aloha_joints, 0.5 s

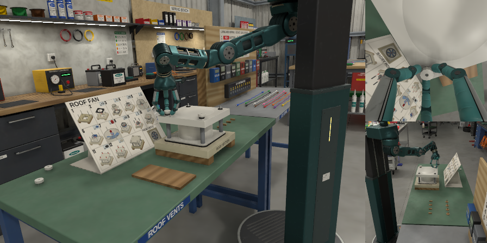R joints -87 67 33 -40 -111 -80, 175 561 988, 0 0 -100, -91 42 0, 26, tips 0 -20 152, 19 11 153, -19 11 152. Torso joints 676. Base. Camera -839 1012 1233, 86 -44 -26, -47 -88 -6
[-1.518, 1.168, 0.577, -0.695, -1.946, -1.391, 0.18, 0.000, -0.020, 0.152, 0.019, 0.011, 0.153, -0.019, 0.011, 0.152, 0.676, 0.000, 0.000, 0.000]

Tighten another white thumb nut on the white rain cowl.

[-1.513, 0.886, 1.199, -0.600, -1.681, -2.268, 0.26, 0.000, -0.028, 0.152, 0.024, 0.013, 0.152, -0.024, 0.014, 0.152, 0.676, 0.000, 0.000, 0.000]
